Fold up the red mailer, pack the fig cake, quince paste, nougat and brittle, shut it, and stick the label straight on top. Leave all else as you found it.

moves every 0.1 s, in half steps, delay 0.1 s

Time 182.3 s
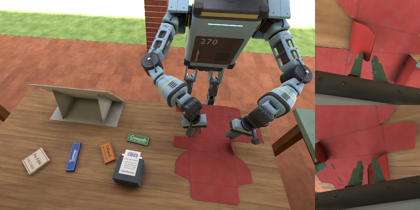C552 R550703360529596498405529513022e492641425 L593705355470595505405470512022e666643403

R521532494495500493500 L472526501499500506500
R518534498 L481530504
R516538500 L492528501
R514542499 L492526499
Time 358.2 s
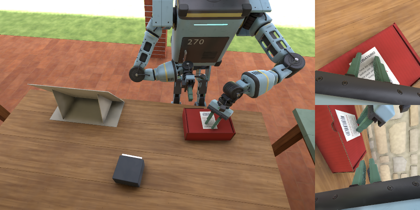C552 R539683400500521402500402479010e460671451 L568694368463585462429500571030e660634416

R431486491e432454519 L500510542
R468494495 L500522520
L500524502
L500518500
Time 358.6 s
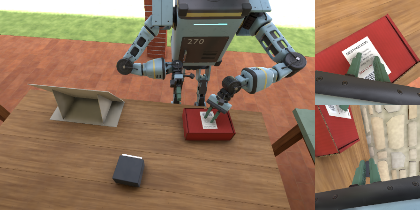C552 R528680399500521402499402479010e451665453 L568695375463585462429500571030e661636417

L500516500
hold
L501506508
L500486520
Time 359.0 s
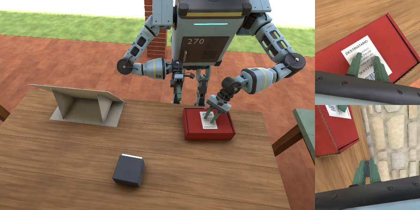C552 R528680399500521402500402479010e451665453 L568696375462584461429501571030e661636417

L501480534
L499488546
L500510542
L500522520e502508504
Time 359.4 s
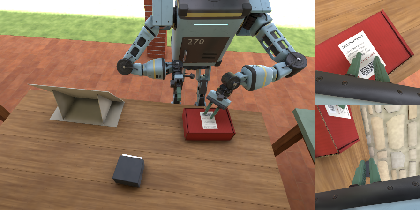C552 R528680399500521402500402479010e451665453 L568694383462585462429500571030e663637418

L502524504
L500516500
L500514500
hold
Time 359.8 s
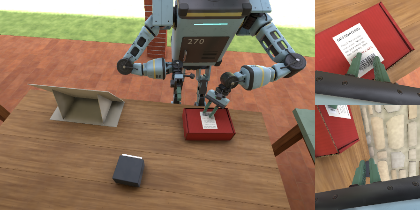C552 R528680399499521402500402479010e451665453 L568696385462584462429501571030e663638418

hold
hold
R498500498500500500540 L500488502511488495540
R498500498498500500540 L504462502521476492500
R500498498498500500540 L512444501521472492500
